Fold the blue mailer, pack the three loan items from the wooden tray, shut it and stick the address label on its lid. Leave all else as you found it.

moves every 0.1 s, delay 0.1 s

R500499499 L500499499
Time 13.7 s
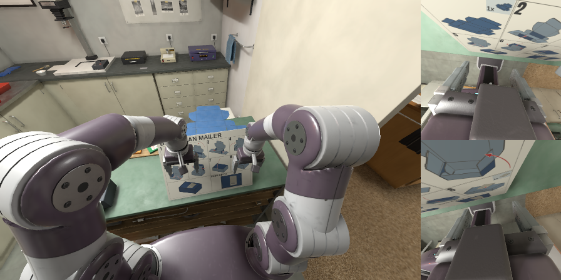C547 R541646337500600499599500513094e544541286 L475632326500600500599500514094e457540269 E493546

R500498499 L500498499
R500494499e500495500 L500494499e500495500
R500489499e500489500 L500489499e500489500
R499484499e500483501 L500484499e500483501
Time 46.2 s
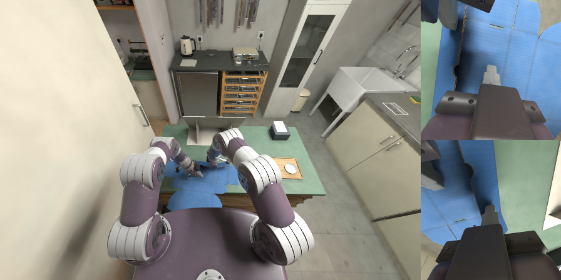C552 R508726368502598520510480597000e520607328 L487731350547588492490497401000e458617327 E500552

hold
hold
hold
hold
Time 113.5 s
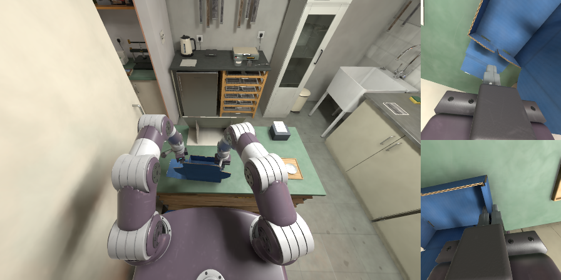C552 R521723360499600495600500492009e529603331 L457709364500600500535500406000e456591329 E500552

R525499502500494500500 L486499499500461500500
R514501501 L485501499501461500500
R504503500 L482504498501462501500
L476508497500462501500
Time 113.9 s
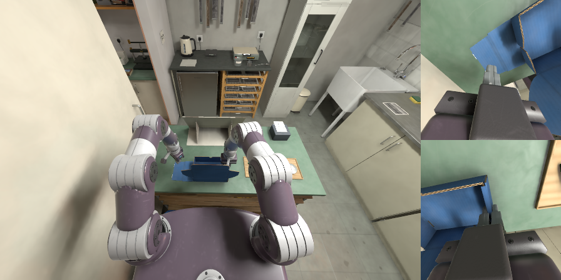C552 R529723361499600494600501498009e536603332 L450710364500600500580500440000e452591329 E500552

L473512497500462501500
L472514497501463501500
L477512497501470501500
L487507498500482501500
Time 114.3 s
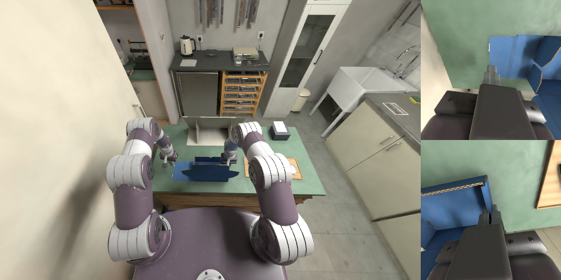C552 R530723361500600494600500498009e536604333 L439715363499600500599501489000e445596330 E500552

L495502499500493501500
hold
L501499499500500500500
hold
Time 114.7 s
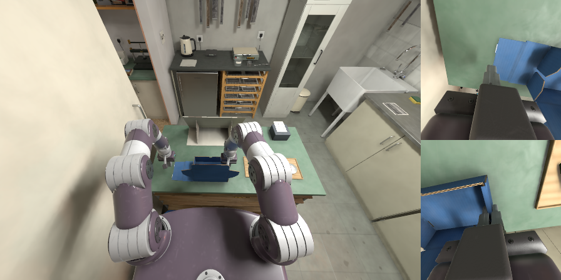C552 R529723361500600494600500498009e536604333 L437716363498600500600502500000e443597330 E500552

hold
L495513500
L491528501500499500500
L492536501
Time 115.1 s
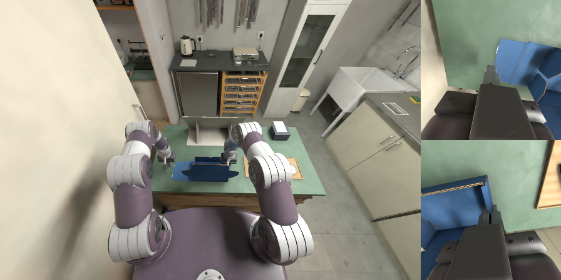C552 R529723361500600495600500498009e536604333 L435720363498600500600502500000e442599330 E500552

L496535500
L499527499
L501517500
L501508500
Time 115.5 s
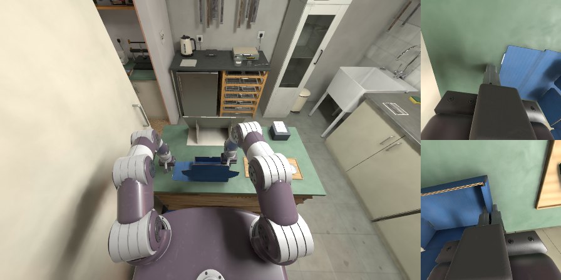C552 R530723361500600495600500498009e536603333 L434733363499600499600501501000e441613332 E500552

hold
hold
L503501499
L505501499
L508500499
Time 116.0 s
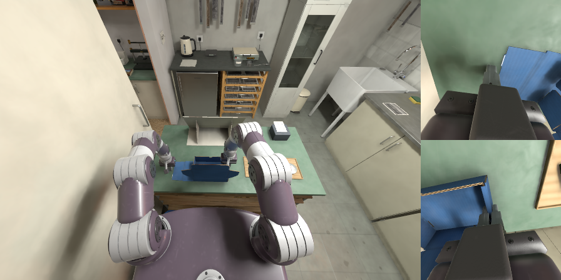C552 R530723362500600495600500498009e536604333 L434734364498600500600502501000e441615332 E500552

R500503499500500500500 L509500499
L509500499
L508500499
hold
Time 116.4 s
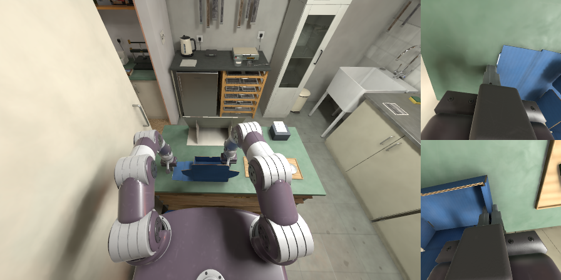C552 R530723362500600495600500498009e536604333 L437734364498600500600502501000e443614332 E500552

L504500500
L504495500499500497500
L505489501499500494500
L506482501499500493500
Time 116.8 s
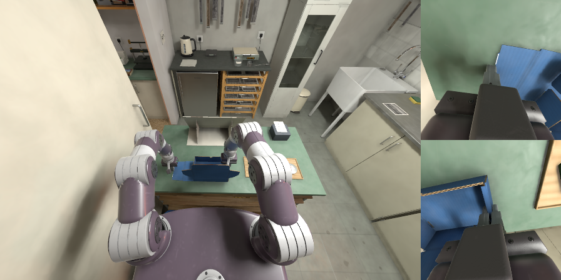C552 R530723362500600495600500498009e536604333 L438733364499600499600501501000e443614332 E500552

L507478500500500493500
L509475500500500493500
L510474500500500493500
L512475500500500492500
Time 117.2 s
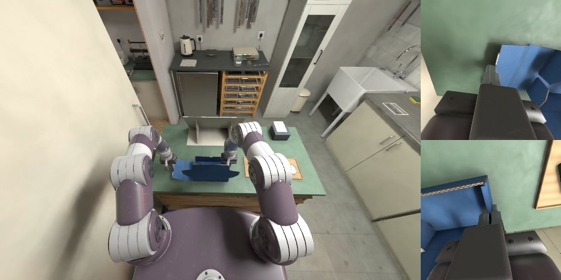C552 R530723362500600495600500498009e536604333 L440725364508600499600492501000e441607331 E500552

L513476500500500492500
L514479500500500493500
L510485500500500494500
L491501499500500498500
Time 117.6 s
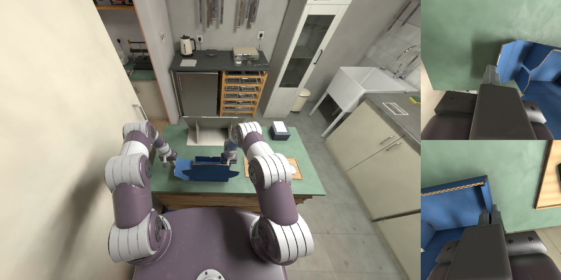C552 R530723362500600495600500498009e536604333 L444715364517598499598483500000e441599330 E500552

L472518499500499503500
L471531500500499507500
L481538500500500510500
L493536499500500510500
